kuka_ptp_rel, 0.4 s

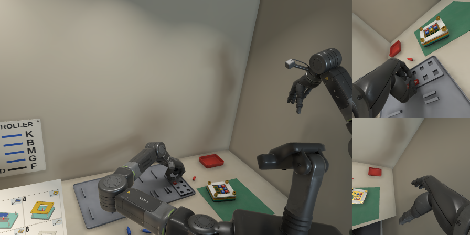R joints 148 8 -78 42 -94 106 -145, 545 -85 1294, 0 0 -100, 100 -1 0, 96, tips 15 -12 123, 21 106 124, 4 106 125, -13 107 122, -28 104 102. L joints 91 69 -78 88 108 -57 -35, 564 347 836, 5 -5 -100, -67 74 -7, 1, tips 18 -35 106, 19 -59 108, 6 -43 74, -10 -40 66, -21 -39 59. Torso joints 163. Base. Camera -459 280 1599, 92 8 -39, 14 -99 10

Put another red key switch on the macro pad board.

L: PTP_REL {A1 -1.98, A2 -0.20, A3 -0.18, A4 -0.26, A5 -0.12, A6 1.89, A7 -1.01}
L: GRIP(1.3)
